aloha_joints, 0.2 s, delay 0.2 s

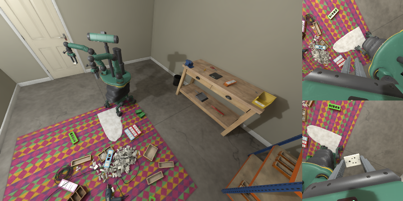R joints 8 13 -45 70 9 101 115, 340 -466 1035, 0 1 -100, 25 -97 -1, 55. L joints 49 -2 52 84 2 97 -63, 384 160 1035, 0 0 -100, -92 -40 0, 16. Torso joints 408. Base. Camera 978 1371 1864, -60 -35 -72, -56 83 7
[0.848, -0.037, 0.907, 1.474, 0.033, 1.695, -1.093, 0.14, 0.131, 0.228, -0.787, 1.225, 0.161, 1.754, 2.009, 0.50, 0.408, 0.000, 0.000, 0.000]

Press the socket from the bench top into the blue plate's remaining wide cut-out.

[0.844, -0.027, 0.913, 1.469, 0.026, 1.695, -1.084, 0.14, 0.135, 0.236, -0.787, 1.220, 0.165, 1.756, 2.008, 0.41, 0.408, 0.036, -0.008, 0.052]
